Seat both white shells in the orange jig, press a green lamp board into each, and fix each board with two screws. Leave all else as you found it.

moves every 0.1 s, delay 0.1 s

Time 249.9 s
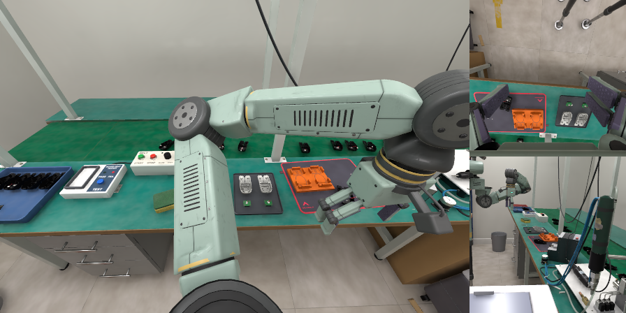C541 R562584296500600500401500488120e483549330

hold
B500499500
B499496500
B499493499
B498489499
B498485498
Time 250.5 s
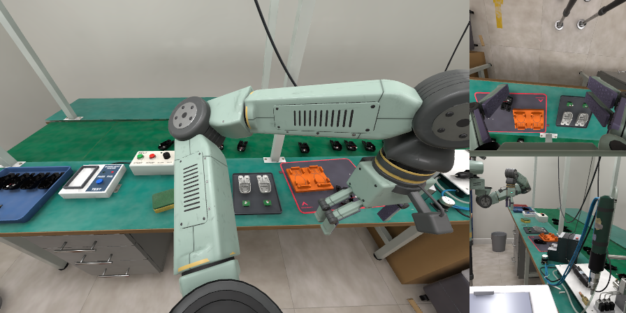C541 R562584296500600500401500488120e484549330

B497480498
B496477498
B495474498
B495472497
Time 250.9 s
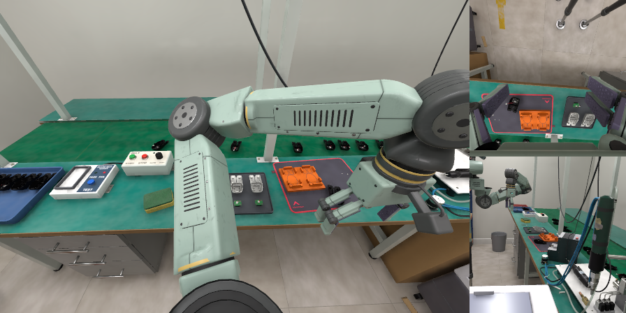C541 R562584296500600500401500488120e483549330

B495469496
B494465496
B494462497
B494460496
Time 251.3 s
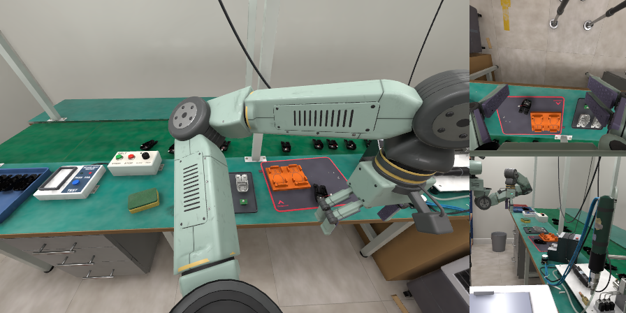C541 R562584296500600500401500488120e483549330

B493459496
B492456495
B492455496
B493454496
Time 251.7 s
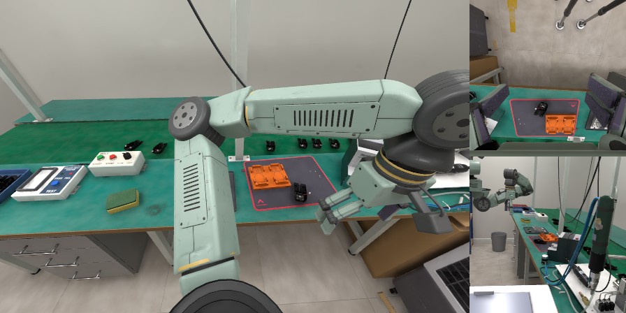C541 R562584296500600500401500488120e486549330

B493454496
B492453495
B492453495
B492454495
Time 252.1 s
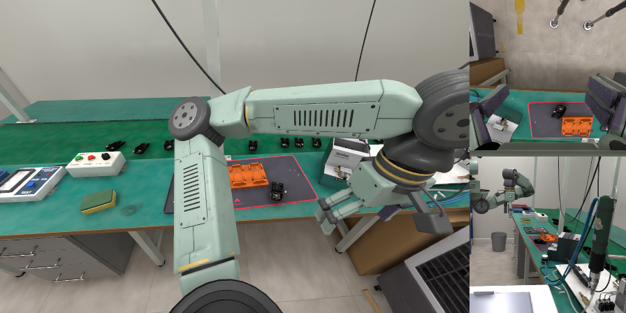C541 R562584296500600500401500488120e483549330

B492453495
B492453495
B492455496
B493456496
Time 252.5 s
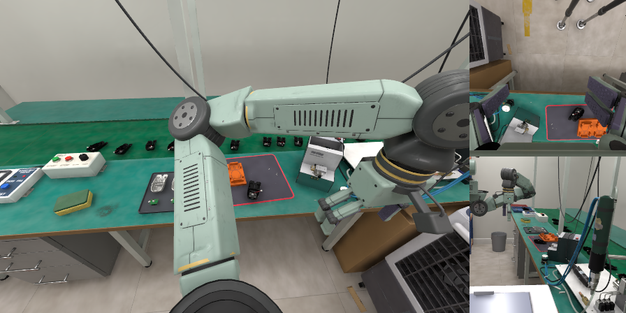C541 R562584296500600500401500488120e485549330

B493458496
B494460496
B494462496
B494465496
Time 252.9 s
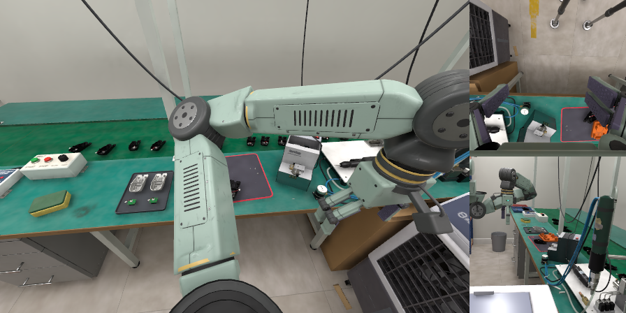C541 R562584296500600500401500488120e483549330

B494468497
B495471497
B496474497
B496477497
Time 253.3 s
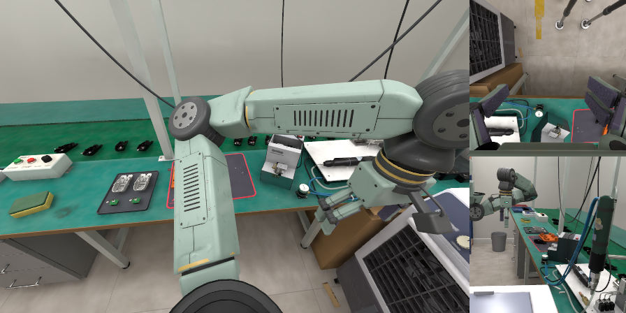C541 R562584296500600500401500488120e483549331

B497480498
B497484499
B498488499
B499492499
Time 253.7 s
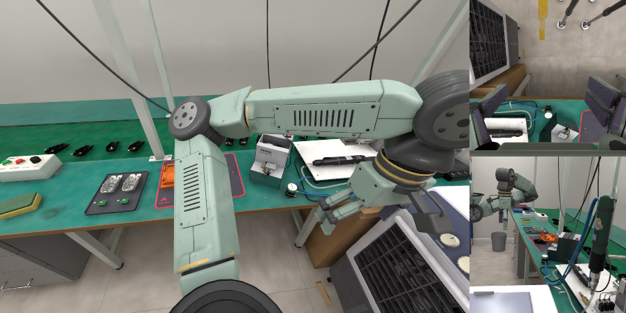C541 R562584296500600500401500488120e483549330

hold
hold
hold
hold
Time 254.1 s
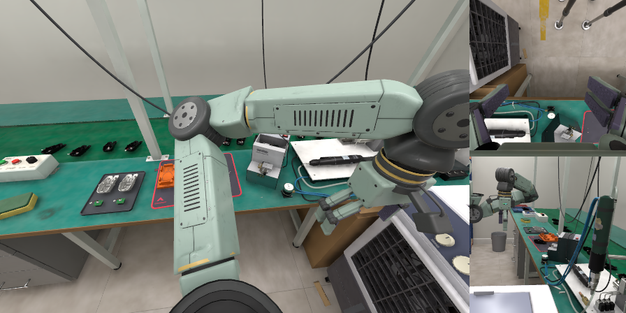C541 R562584296500600500401500488120e483549330

hold
R489502504500494500460
R475503508500488500460
R460504513500481500460e447498483
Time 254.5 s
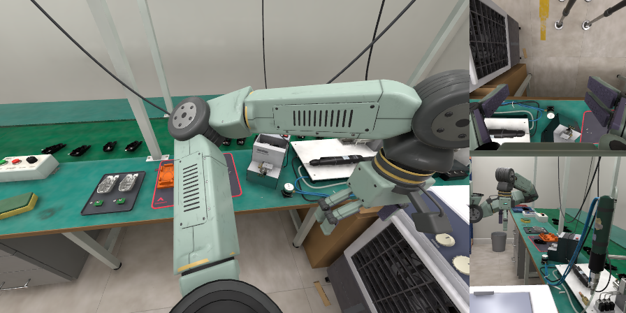C541 R561584296500600500401500486120e481550330

R453506516500477500460e435494472
R447507518500474500460e431499466
R446507518500474500463e437507464
R444507519500473501500e436501453
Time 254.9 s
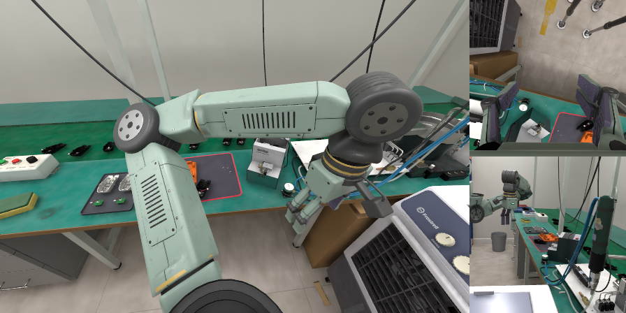C541 R543586303501600500410501457092e457549321

R444507519500472501500e442501448
R445506519500472501500e449505448
R444507519500473500500e456501441
R445507519500474501500e463499441
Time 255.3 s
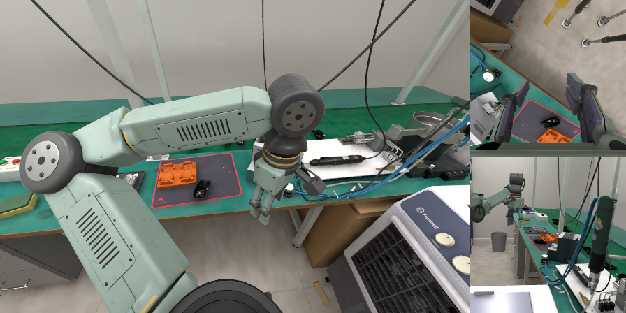C541 R517590311501600500437501422064e428552294

R445506519500473501500e470501445
R446506519500473501500e478495445
R446507519500473501500e483494447
R444507519500473501500e487500455
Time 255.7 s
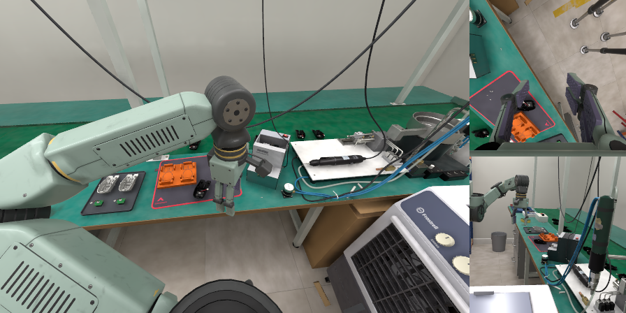C541 R494592319500600500471500404064e418551271

R446506519500474500500
R446506519501473500500
R445507519501473501500
R444507519500473501500
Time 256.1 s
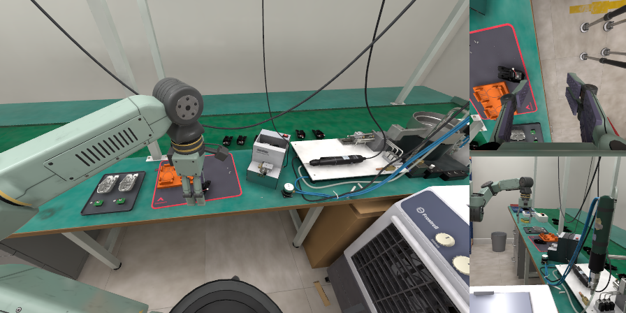C541 R475595325501600500504500400064e415553260

R446507520500474501500
R446507520500473501500
R447507520501473501500
R445507520501473501500
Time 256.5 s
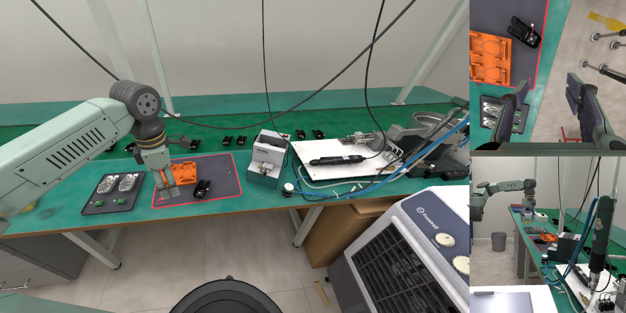C541 R452598333501600499541499409064e414555253

R446506520500473501500
R446506520500473501500
R446507520501473501500
R447507520501474501500
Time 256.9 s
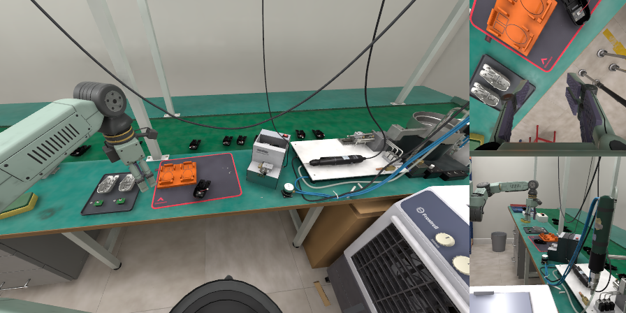C541 R426601342501600499576499436064e413556254

R446507520500473501500
R446507521500473501500
R446507521501473501500
R447507521501474501500
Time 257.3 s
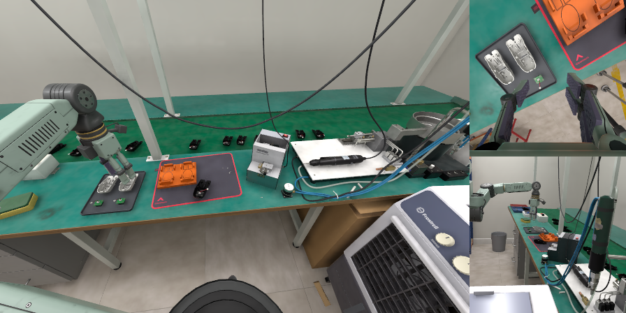C541 R406603348501600499594499465064e414556260

R447508521500474501500
R454511520500477501500
R463514516501481501500
R478517511501488501500
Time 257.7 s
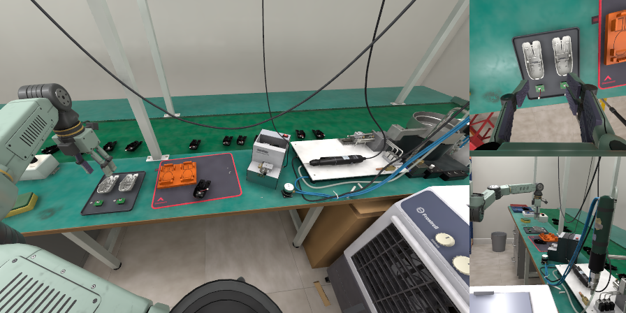C541 R382607356501600499600499504064e416560275

R491518507
R500512504500499501500
R501505502
hold
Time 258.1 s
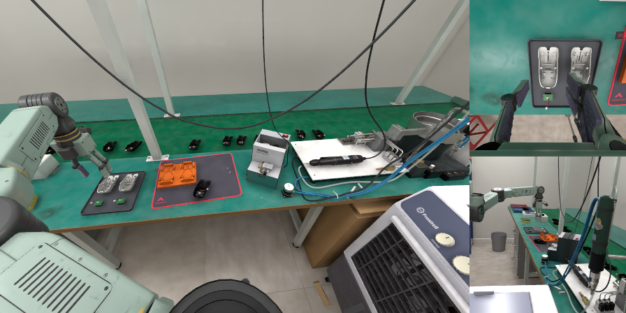C541 R378613358501600500599499512064e417563277

hold
hold
hold
R501509501500500500497
R501518501500500500497
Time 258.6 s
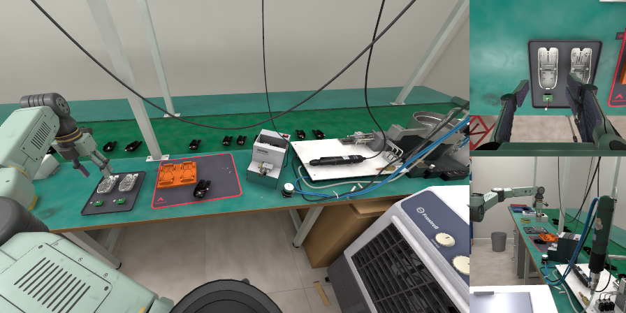C541 R378614358500600500599500512064e416563277

R501524501
R501522501
R500519500
R500516500
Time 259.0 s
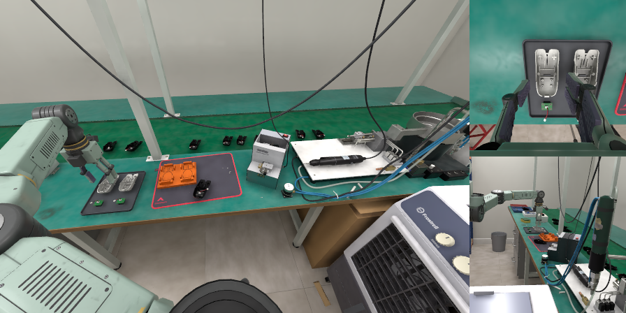C541 R379622359500600500599500512061e416566277

R500514500
R500512500
R500507500
hold
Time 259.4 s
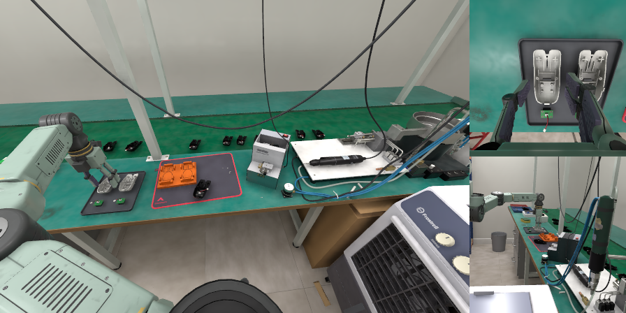C541 R379628359500600500599500512061e415570276

hold
R500500500500500500478
hold
hold
hold
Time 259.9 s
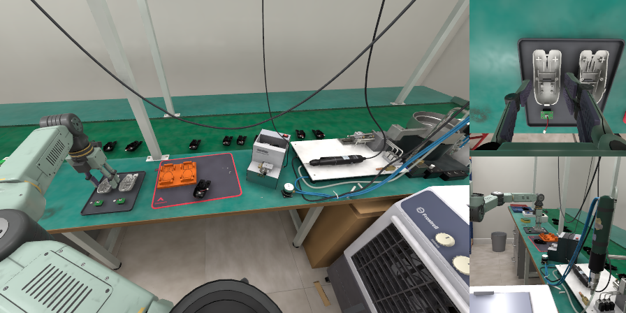C541 R379628359500600500599500512052e415570276

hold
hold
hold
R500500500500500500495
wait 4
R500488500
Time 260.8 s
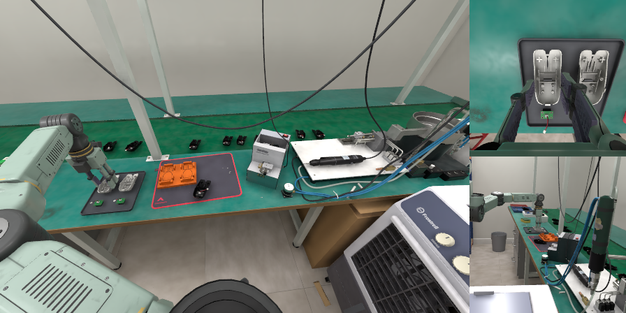C541 R379628359500600500599500512043e415570276

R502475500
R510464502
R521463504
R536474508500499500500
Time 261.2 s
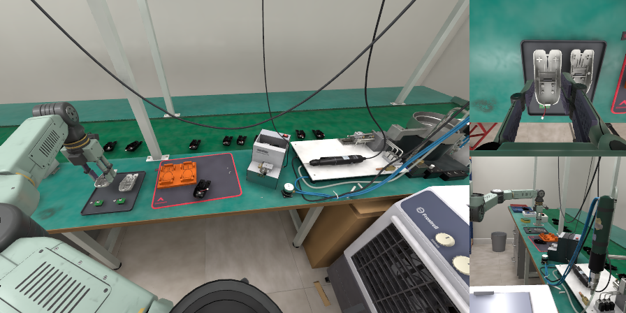C541 R383616359500600500599500512044e416563276

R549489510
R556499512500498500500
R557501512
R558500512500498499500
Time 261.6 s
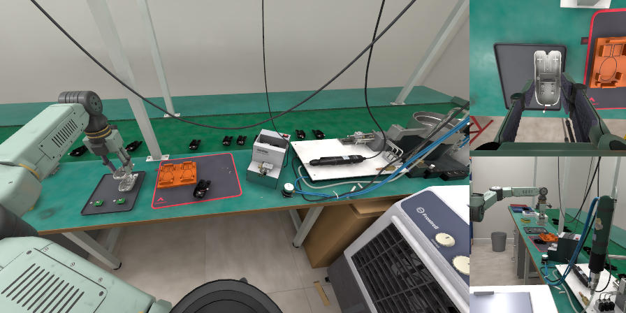C541 R404613364499600500599501514044e416560274

R557500512
R555500512499499499504
R557500512500499499500
R556500512500498500500
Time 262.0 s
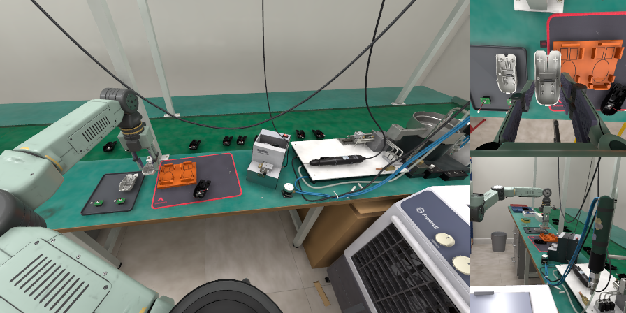C541 R424613368500600500599500515043e418558278

R555500511
R551500511500499499500
R545501510500499499500
R530506506
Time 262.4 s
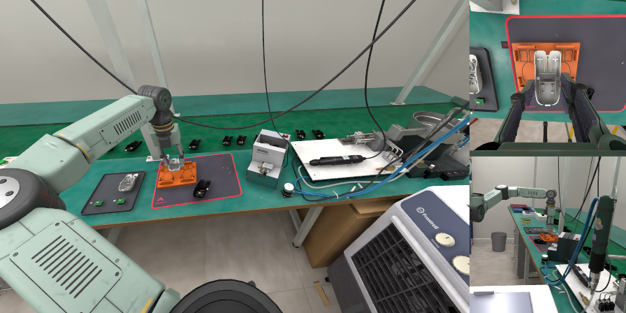C541 R448613373500600500598500518043e422556287

R516510503
R506509501
hold
hold
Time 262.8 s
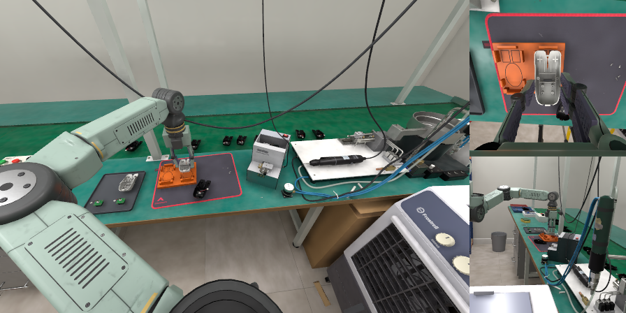C541 R453616374500600500598500518043e423557289

hold
hold
hold
hold
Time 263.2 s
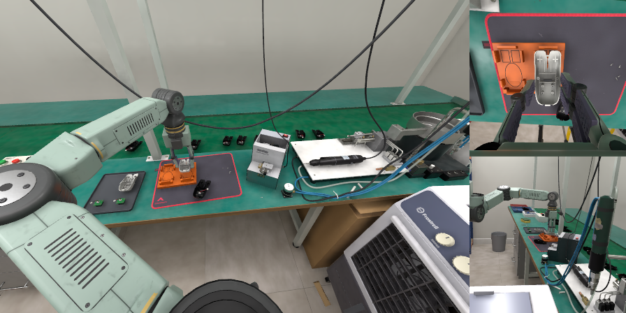C541 R453616374500600500598500518043e423557289

hold
hold
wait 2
R500503500503500500500
R501506499506500501500
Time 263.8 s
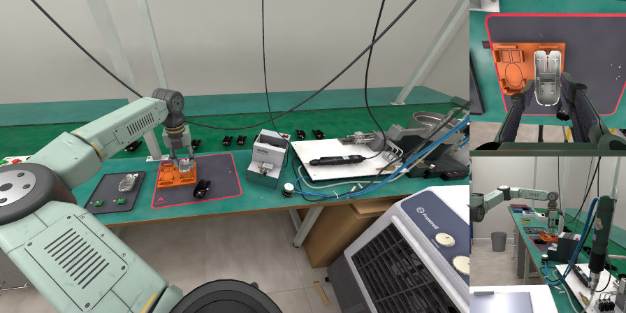C541 R453616374500600500598500518043e423557289

R501508499508499501500
R502509499507499501500
R500510499505500500500
R500511499
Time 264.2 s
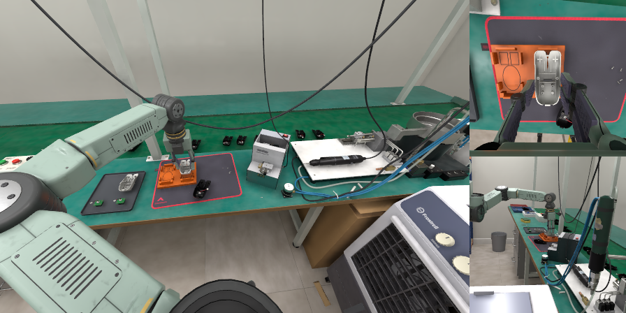C541 R453620374499599510598500519043e420559284

R500511500501500500500
R501510500
R500506500
R499502500500500500517
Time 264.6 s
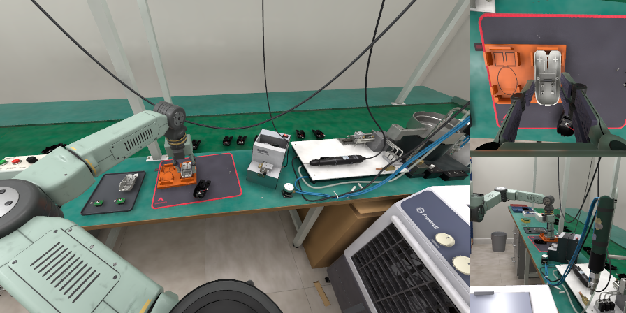C541 R453624374498599511598499518043e419561283

R500501500
hold
hold
hold
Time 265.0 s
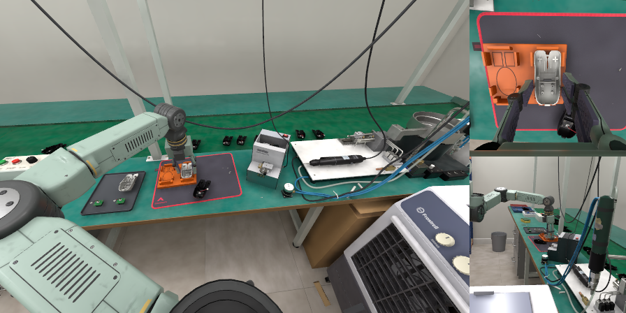C541 R453624374499599511598499518058e419561283

hold
hold
hold
R499487500
R496476499500500500504
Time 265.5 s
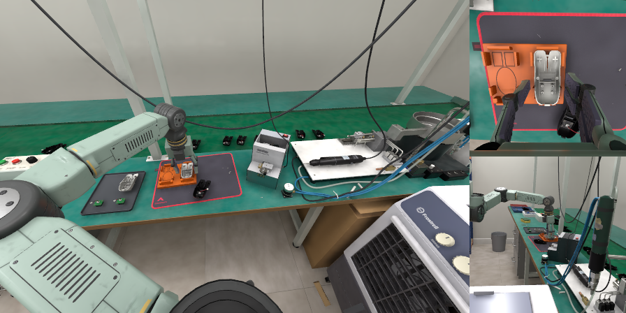C541 R453624374499599511598499518061e419560283

R481472496499501500500
R465478492498502500500
R451487489497502500500
R446495487497502500500
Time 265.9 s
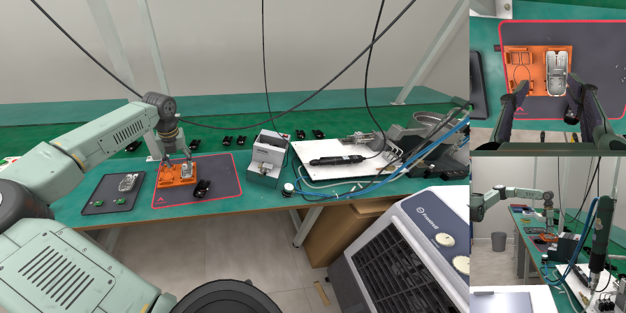C541 R444614371499600510599499517064e418557278

R442500487496502500500
R443501487496502500500
R443501487496501500500
R445501487497502500500
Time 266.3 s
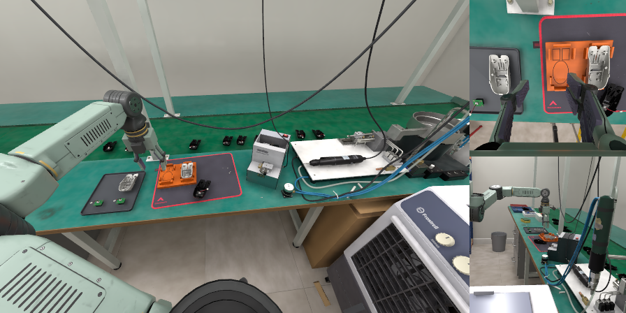C541 R423613367500600505599500514064e416558273

R448500488497502500500
R454501489
R469506493498501501500
R483511496
